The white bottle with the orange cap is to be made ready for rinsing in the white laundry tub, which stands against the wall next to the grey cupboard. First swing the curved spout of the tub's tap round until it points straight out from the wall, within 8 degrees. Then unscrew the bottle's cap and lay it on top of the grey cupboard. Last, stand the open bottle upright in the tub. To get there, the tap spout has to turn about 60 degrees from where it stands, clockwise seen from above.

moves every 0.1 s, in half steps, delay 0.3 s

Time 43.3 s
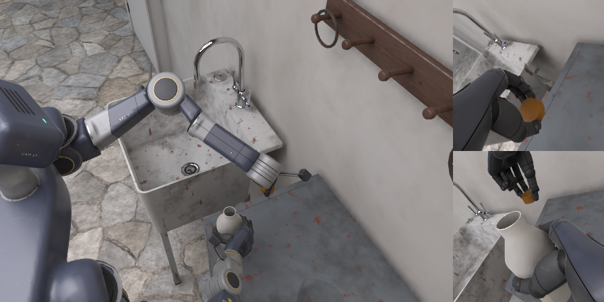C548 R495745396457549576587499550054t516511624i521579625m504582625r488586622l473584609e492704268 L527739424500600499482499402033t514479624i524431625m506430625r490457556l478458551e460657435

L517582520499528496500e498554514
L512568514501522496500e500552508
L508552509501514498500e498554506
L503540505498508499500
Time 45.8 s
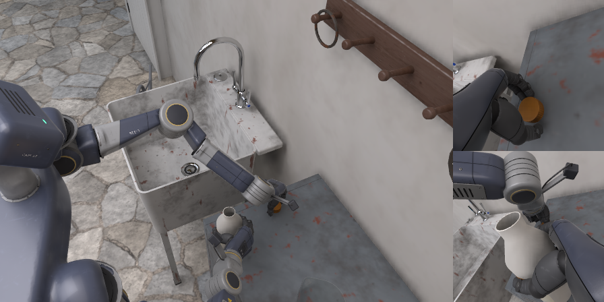C548 R495745396457549576587499550055t515511624i521579625m504582625r488586621l473585609e492704268 L534773430502600498451499413051t514487624i524422625m506421624r490459558l478459552e460681439

L497492501r500500502l500500502
R497500501502500501500 L496480501m500499500r500500502
R497498501 L496466499m500504500r500500502
Rm500490498l500497501 L493452496m500505500r500500502e498466508
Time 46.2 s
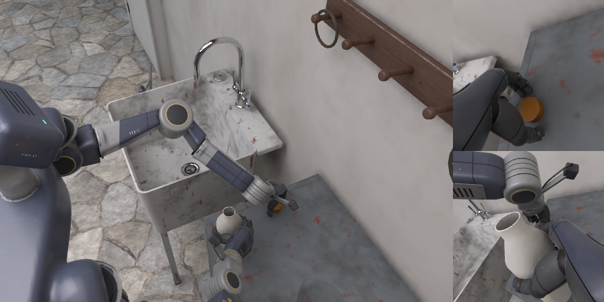C548 R495745396457549576587499550055t515511624i521579625m504582625r488586621l473585609e492704268 L534773430502600498451499413060t515489624i524416625m507414625r490460562l478460558e460681439

L486436490r500500502
L480424483
R497500501503500499500 L475416480e490444512
L472412475
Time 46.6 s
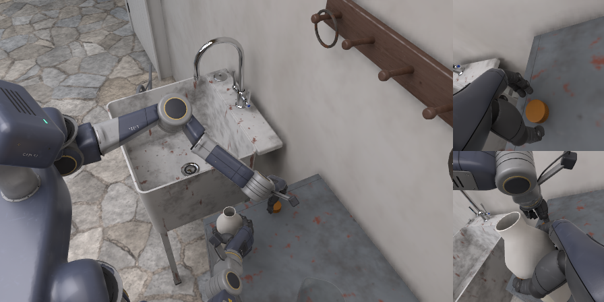C548 R495745396456548576587499550055t515511624i521579625m504582625r488586621l473585609e492705268 L534764430502600498451499413057t515489624i524418625m507416625r490460565l478460559e459673442

L469410472501500503500
L466408468e487444500
R497498501 L466408467e484440499
L464412466499502502500e484446497
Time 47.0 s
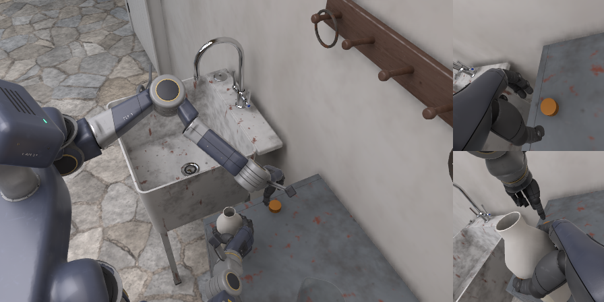C548 R495745396457547577587498550055t515511624i521579625m504582625r488586621l473585609e491706268 L528745424502600498451500413057t515489624i524418625m507417625r490460566l478460559e455661445

R497498501502500501500 L459420462e485452495
Rt502535493i499485498l501498500 L452434454e490474497
L445450447e496492499
R497498501501500498500 L439468441502500501500
